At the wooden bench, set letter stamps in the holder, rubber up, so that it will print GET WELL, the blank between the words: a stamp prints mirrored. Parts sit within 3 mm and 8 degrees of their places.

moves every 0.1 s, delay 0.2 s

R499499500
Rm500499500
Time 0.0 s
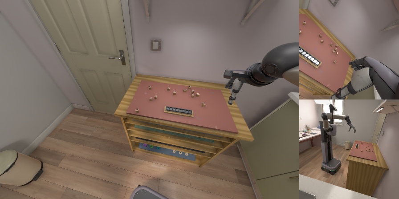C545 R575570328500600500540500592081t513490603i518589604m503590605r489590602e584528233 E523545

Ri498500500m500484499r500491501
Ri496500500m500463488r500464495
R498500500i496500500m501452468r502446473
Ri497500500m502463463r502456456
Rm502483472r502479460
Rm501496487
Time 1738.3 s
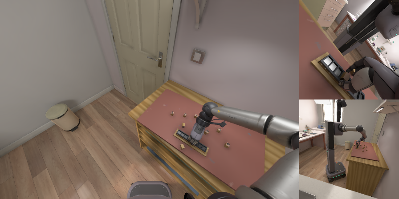C548 R557647306500600500439500421015t513520604i513558605m505537562r492534556e596564270 E500548

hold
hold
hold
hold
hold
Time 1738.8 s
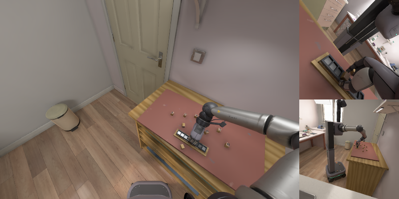C548 R557647306500600500439500421015t513520604i513558605m505537562r492534556e596564270 E500548

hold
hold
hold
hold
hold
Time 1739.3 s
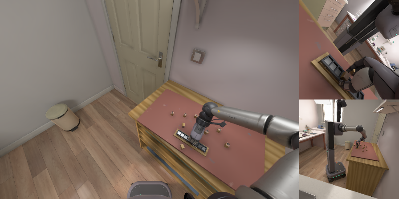C548 R557647306500600500439500421015t513520604i513558605m505537562r492534556e596565270 E500548

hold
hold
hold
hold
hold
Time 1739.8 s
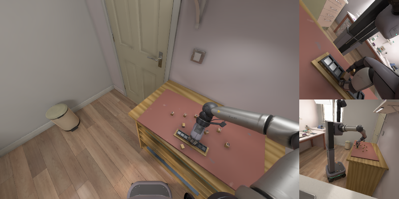C548 R557647306500600500439500421015t513520604i513558605m505537562r492534556e596564270 E500548

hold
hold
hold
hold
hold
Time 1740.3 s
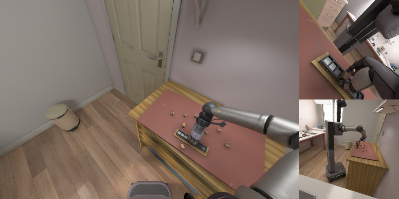C548 R558647306500600500439500421015t513520604i513558605m505537562r492534556e596564270 E500548

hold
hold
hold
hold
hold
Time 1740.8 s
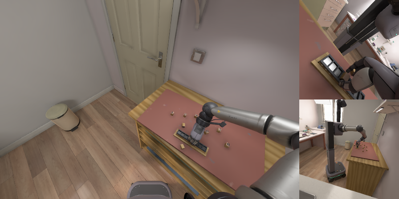C548 R558647306500600500439500421015t513520604i513558605m505537562r492534556e596564270 E500548

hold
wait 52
R498498500
hold
hold
hold
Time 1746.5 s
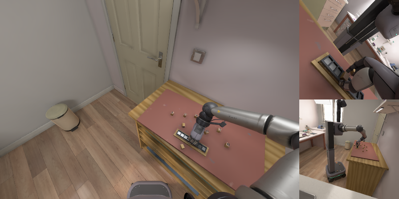C548 R557647306500600500439500421015t513520604i513558605m505537562r492534556e596564270 E500548

Rt500504500i500496500
Rt500505500i500495500
Rt500505500i500495500
hold
Rt501508498i501492498m500500499r500500498
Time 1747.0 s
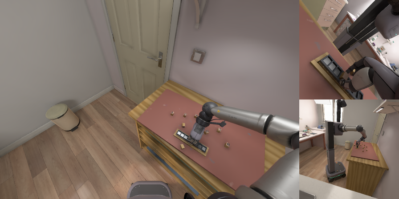C548 R557646306500600500439500421010t513523605i513555605m505537562r492534556e596564270 E500548

Rt501515495i502485495m500500497
Rt502517494i503484494r500500497
Rt501517494i503483493m500500497
Ri503483494m500500497r500500498
Rt501517494r500500498
Rt501518494i502482493m500500497r500500498
Rt501517494i502483493r500500498
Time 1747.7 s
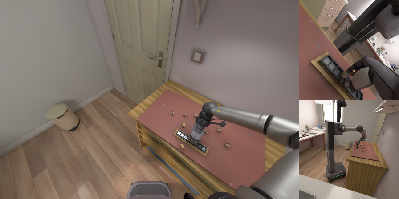C548 R557646306500600500439500421007t513526604i514553605m506537558r492534552e596564270 E500548

Rt501516495i502484494m500500498r500500498
Rt501515495i502485495m500500498r500500498
Ri502486495m500500498r500501498
Rt501514496i502487496
R499501499t501513496m500501499r500501499
Ri502487496m500501499r500501499
R499502499t501512496i502488496
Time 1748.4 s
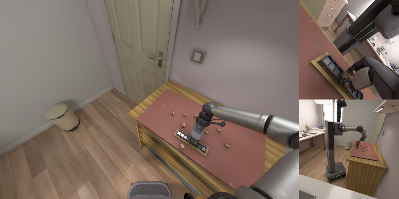C548 R557646306500600500439500421007t513526604i513553605m506537554r492535548e596564270 E500548

Rt501512497
Rr500501499
Rt501514496i502487496
R500501500t502515495i503485495
Rt502512497i502489497
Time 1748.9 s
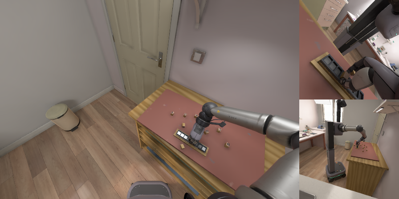C548 R557647306500600500439500421007t513525604i513553605m506538553r492536547e596565270 E500548

Rt501509498i501492498
Rt501511497i501491497
Rt501510497i501491497
Rt500504499i500495499
Rt501506498i501493498m500500501r500499501
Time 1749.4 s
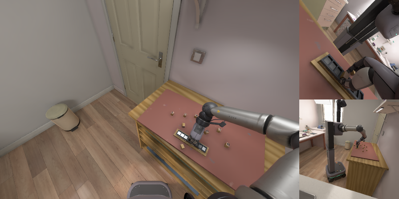C548 R557647306500600500439500421008t513525605i513553605m506538553r492536547e596565270 E500548

Rt501511497i502488497
Rt501510498i502490497
Rt500504499i500496499r500501500
Rt500499500i499501500m500500499r500501499
Rt500497500i499503500
R499499499t500496500i500503500
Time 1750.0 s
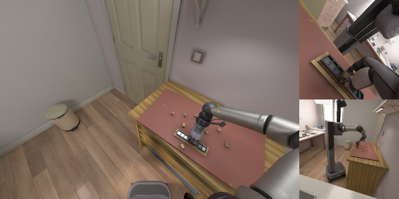C548 R557647306500600500439500421008t512526604i513554606m506538554r492536548e596565270 E500548

Ri500503500
Rm500500501r500499501
Rm500499502r500499502
Rm500499503
Rm500499504r500499504
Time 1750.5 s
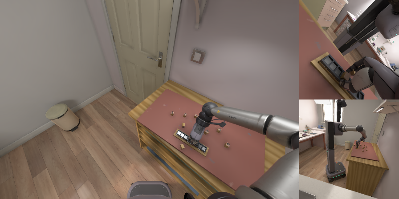C548 R557647306500600500439500421014t512522604i512558606m506538553r492536547e596564270 E500548

Rm500500504r500499504
Rm500500504r500499504
Rm499500504r500499503
Rr500499503
hold
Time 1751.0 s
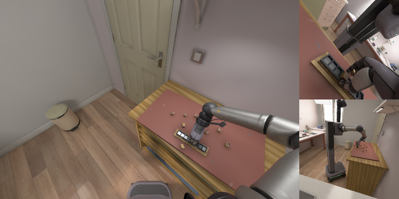C548 R557647306500600500439500421014t512521604i512559606m506537558r492535552e596564270 E500548

Ri500499499m500500502
hold
Ri500499500
Rt501500500
Rr500500501
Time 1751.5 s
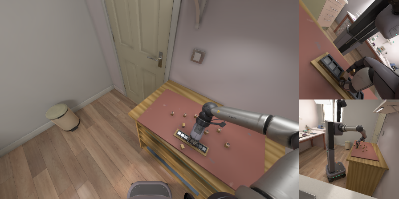C548 R557647306500600500439500421014t512521604i513558605m505536562r492534555e596564270 E500548

hold
Rt500501500
hold
hold
hold
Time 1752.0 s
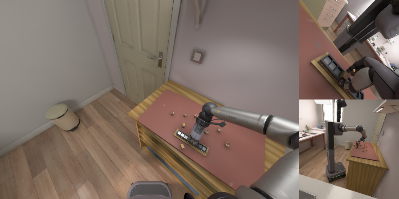C548 R557647306500600500439500421015t513520604i513558606m505536562r492533556e596564270 E500548

hold
hold
hold
hold
hold
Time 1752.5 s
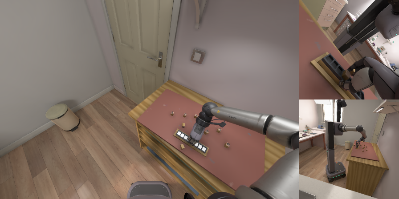C548 R557647306500600500439500421014t513521604i513559606m505536562r492534556e596564270 E500548

hold
hold
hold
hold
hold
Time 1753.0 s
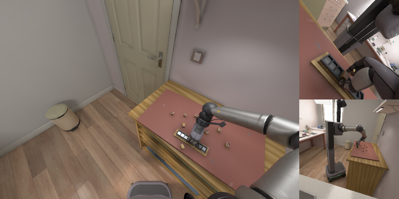C548 R557647306500600500439500421014t513521604i513558606m505536562r492534556e596564270 E500548

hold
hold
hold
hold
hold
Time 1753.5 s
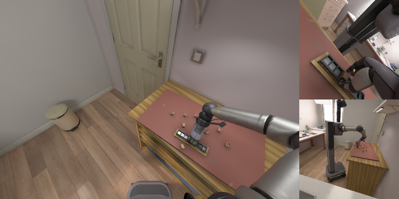C548 R557647306500600500439500421014t513520604i513558606m505536562r492534556e596564270 E500548

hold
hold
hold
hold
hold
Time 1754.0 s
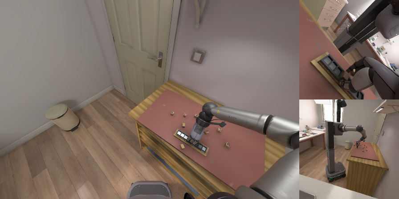C548 R557647306500600500439500421014t513521604i513559606m505536562r492534556e596564270 E500548

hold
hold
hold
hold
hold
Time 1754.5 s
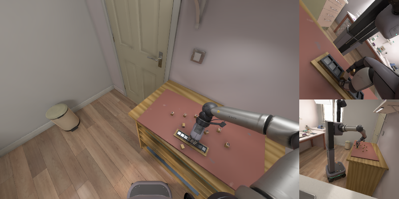C548 R557647306500600500439500421014t513521604i513558606m505536562r492534556e596564270 E500548

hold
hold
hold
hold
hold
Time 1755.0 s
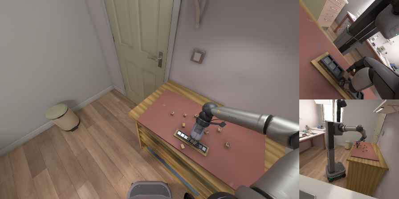C548 R557647306500600500439500421015t513520604i513559606m505536562r492534556e596564270 E500548

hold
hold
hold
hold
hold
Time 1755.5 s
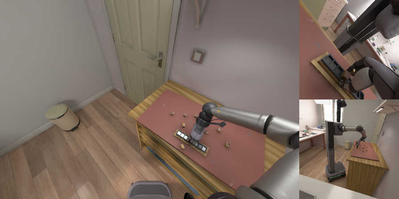C548 R557647306500600500439500421014t513521604i513558606m505536562r492534556e596564270 E500548

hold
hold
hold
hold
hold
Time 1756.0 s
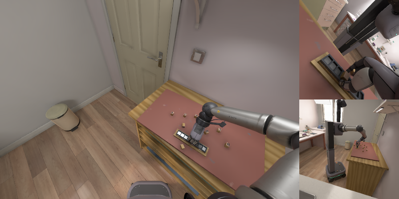C548 R557647306500600500439500421014t513521604i513558606m505536562r492534556e596564270 E500548

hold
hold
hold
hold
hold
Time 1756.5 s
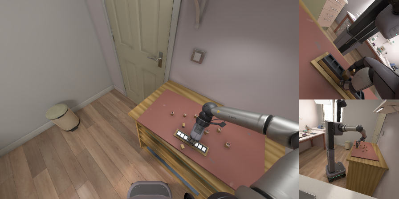C548 R557647306500600500439500421015t513521604i513559606m505536562r492534556e596564270 E500548

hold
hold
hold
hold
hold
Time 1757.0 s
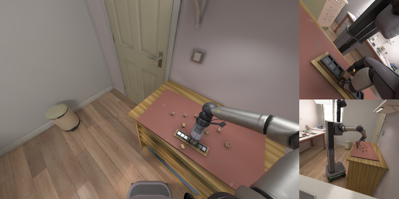C548 R557647306500600500439500421014t513521604i513558606m505536562r492534556e596564270 E500548

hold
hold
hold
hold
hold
